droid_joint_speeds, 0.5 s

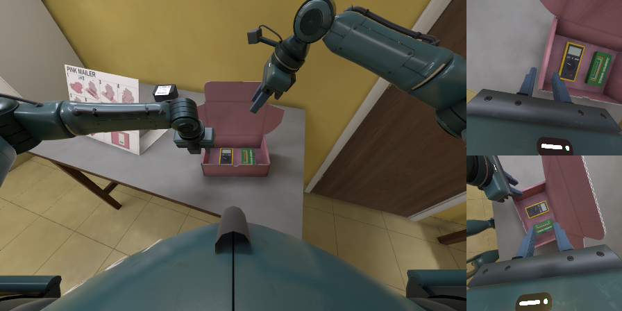R joints 94 34 -76 94 95 -79 -21, 518 -64 1111, 21 39 -90, 97 -18 15, 36. L joints 89 35 -98 110 65 -77 79, 488 110 948, 37 0 -93, -1 -100 0, 32. Torso joints 415. Base. Head 0 48. Camera 108 0 1342, 67 0 -74, 0 -100 0

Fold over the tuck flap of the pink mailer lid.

[0.14, -0.39, 0.08, -0.96, 0.13, -0.24, -0.77, 0.67, 0.00, 0.00, 0.00, 0.00, 0.00, 0.00, 0.00, 0.71, -0.002, 0.000, 0.000, 0.000, 0.00, 0.00]
